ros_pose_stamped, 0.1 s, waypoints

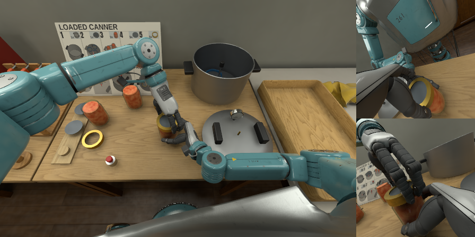R 431 -38 833, 47 76 -44, 85 -52 0, 66, tips 14 6 124, 24 86 125, 6 88 125. L 431 -38 903, 0 0 -100, 88 48 0, 75, tips 15 -2 124, 25 -92 126, 6 -92 126. Base. Camera 150 -15 1322, 55 -12 -82, -21 -98 0
right_pose: {position: {x: 0.4306, y: -0.0380, z: 0.8331}, orientation: {x: -0.742, y: -0.414, z: -0.460, w: 0.258}}
right_gripper: {position: 0.0662}
right_thumb: {thumb_x: 0.0145, thumb_y: 0.0058, thumb_z: 0.1244}
right_index: {index_x: 0.0236, index_y: 0.0861, index_z: 0.1253}
right_middle: {middle_x: 0.0062, middle_y: 0.0877, middle_z: 0.1251}
left_pose: {position: {x: 0.4307, y: -0.0380, z: 0.9032}, orientation: {x: -0.511, y: -0.859, z: 0.000, w: 0.000}}
left_gripper: {position: 0.0751}
left_thumb: {thumb_x: 0.0151, thumb_y: -0.0021, thumb_z: 0.1243}
left_index: {index_x: 0.0245, index_y: -0.0924, index_z: 0.1256}
left_middle: {middle_x: 0.0063, middle_y: -0.0920, middle_z: 0.1255}
base: {forward: 0.0000, left: 0.0000, turn_left: 0.000}

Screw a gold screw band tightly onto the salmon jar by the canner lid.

right_pose: {position: {x: 0.4303, y: -0.0385, z: 0.8333}, orientation: {x: -0.743, y: -0.417, z: -0.457, w: 0.256}}
right_gripper: {position: 0.0515}
right_thumb: {thumb_x: 0.0158, thumb_y: 0.0398, thumb_z: 0.1194}
right_index: {index_x: 0.0221, index_y: 0.0673, index_z: 0.1234}
right_middle: {middle_x: 0.0060, middle_y: 0.0709, middle_z: 0.1222}
left_pose: {position: {x: 0.4305, y: -0.0377, z: 0.9034}, orientation: {x: -0.269, y: -0.963, z: -0.002, w: 0.000}}
left_gripper: {position: 0.0854}
left_thumb: {thumb_x: 0.0151, thumb_y: 0.0051, thumb_z: 0.1243}
left_index: {index_x: 0.0245, index_y: -0.0968, index_z: 0.1256}
left_middle: {middle_x: 0.0063, middle_y: -0.0965, middle_z: 0.1255}
base: {forward: 0.0003, left: -0.0004, turn_left: 0.000}
